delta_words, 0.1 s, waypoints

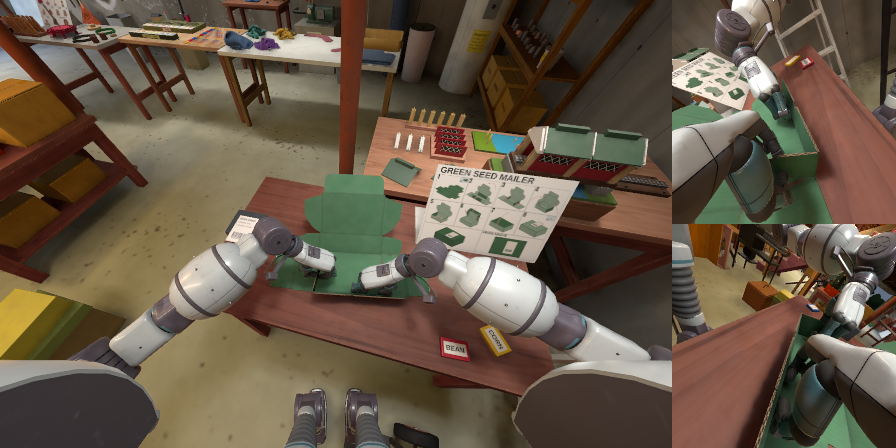R 120 737 258, 0 100 0, -100 0 7, 16, tips 25 33 133, 26 84 135, 9 55 93. L -51 712 302, -1 100 0, -100 -1 -4, 0, tips 21 -40 133, 29 -58 133, 8 -57 78. Base. Head 0 54. Camera 744, 0 81 59, 100 0 0

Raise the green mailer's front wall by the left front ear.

R right 9 away 27 cw 18 open 1t501500500i499500500m500500500 L down 7 near 1 tipaway 0t506479490i503515489m500501501 B500500500 E497501
